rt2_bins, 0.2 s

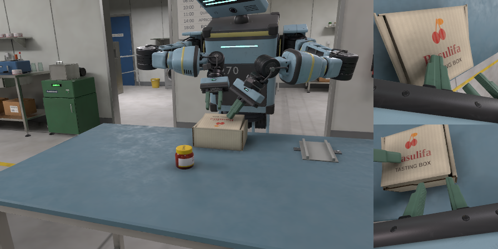R 455 -50 115, 63 9 -77, 5 -100 -7, 36. L 534 32 103, 14 -56 -82, -40 -79 47, 0. Base. Camera 1516 198 355, -91 -31 -28, -31 95 -3

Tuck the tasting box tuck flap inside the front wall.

0 142 97 141 119 151 144 78 127 128 121 128 128 128 255 128 128 128
